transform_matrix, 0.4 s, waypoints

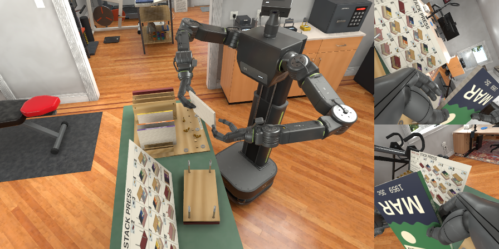R 588 94 335, -26 72 -64, 95 6 -31, 3, tips 13 31 105, 18 46 106, 4 47 106, -10 46 102, -23 42 91. L 569 220 307, 9 -99 12, -92 -4 38, 24, tips 13 -21 104, 17 -58 105, 3 -58 105, -11 -57 102, -23 -59 91. Base. Camera 1044 705 922, -41 -61 -68, -82 57 -2
right matrix: 0.186 0.947 -0.261 0.588 0.690 0.064 0.721 0.094 0.700 -0.314 -0.642 0.335; gripper: 0.003; thumb: 0.013 0.031 0.105; index: 0.018 0.046 0.106; middle: 0.004 0.047 0.106; ring: -0.010 0.046 0.102; little: -0.023 0.042 0.091
left matrix: 0.371 -0.924 0.092 0.569 0.143 -0.041 -0.989 0.220 0.918 0.380 0.117 0.307; gripper: 0.024; thumb: 0.013 -0.021 0.104; index: 0.017 -0.058 0.105; middle: 0.003 -0.058 0.105; ring: -0.011 -0.057 0.102; little: -0.023 -0.059 0.091
base: 0.000 0.000 0.000

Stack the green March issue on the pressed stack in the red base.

right matrix: 0.186 0.947 -0.262 0.588 0.689 0.064 0.722 0.093 0.700 -0.315 -0.641 0.336; gripper: 0.000; thumb: 0.014 0.060 0.090; index: 0.016 0.026 0.095; middle: 0.004 0.044 0.105; ring: -0.009 0.041 0.099; little: -0.023 0.043 0.091
left matrix: 0.368 -0.925 0.093 0.572 0.142 -0.043 -0.989 0.191 0.919 0.377 0.116 0.311; gripper: 0.010; thumb: 0.013 -0.028 0.104; index: 0.017 -0.051 0.105; middle: 0.003 -0.050 0.105; ring: -0.011 -0.049 0.102; little: -0.023 -0.053 0.091
